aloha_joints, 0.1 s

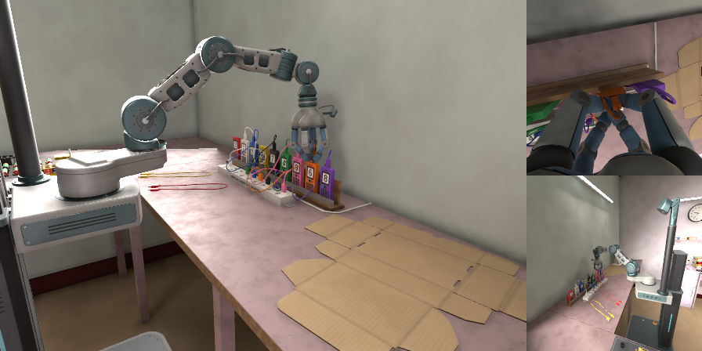R joints -16 28 44 63 21 70 114, 691 -109 143, 0 -13 -99, -83 -55 7, 0, tips 0 -13 154, 19 0 158, 0 -2 146, -11 0 154. Torso joints 574. Base. Camera -42 -921 416, 54 79 -30, 83 -56 1
[-0.287, 0.487, 0.762, 1.105, 0.373, 1.224, 1.996, 0.00, 0.000, -0.013, 0.154, 0.019, 0.000, 0.158, 0.000, -0.002, 0.146, -0.011, 0.000, 0.154, 0.574, 0.000, 0.000, 0.000]

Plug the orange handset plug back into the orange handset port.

[-0.277, 0.476, 0.763, 1.094, 0.381, 1.240, 1.987, 0.00, 0.000, 0.015, 0.134, -0.031, 0.000, 0.113, 0.000, -0.026, 0.123, 0.029, 0.000, 0.117, 0.574, 0.000, 0.000, 0.000]
